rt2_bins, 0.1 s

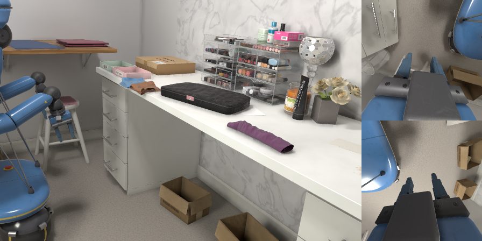R 332 -136 516, 23 0 -97, 97 -1 23, 50. L 335 224 516, 23 0 -97, -97 1 -23, 50. Base. Camera 1 -1637 1126, 52 79 -32, 85 -53 6

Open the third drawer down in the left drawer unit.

0 128 128 120 128 128 128 121 128 128 120 128 128 128 120 128 128 128
